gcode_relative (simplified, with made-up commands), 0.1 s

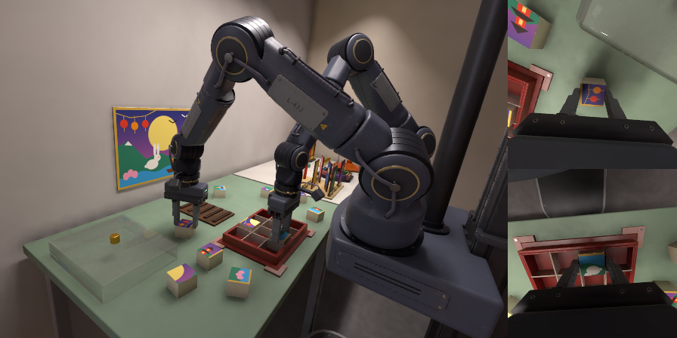R 293 139 48, 0 0 -100, -7 100 0, 53. L 535 271 42, 0 0 -100, 90 43 0, 46. Base. Camera 27 704 404, 53 -80 -27, -81 -58 10

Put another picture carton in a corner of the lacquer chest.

T2 G91 G1 X0.3 Y0.3 Z-0.1 A0.1 B-0.1 C0.0 S44.4
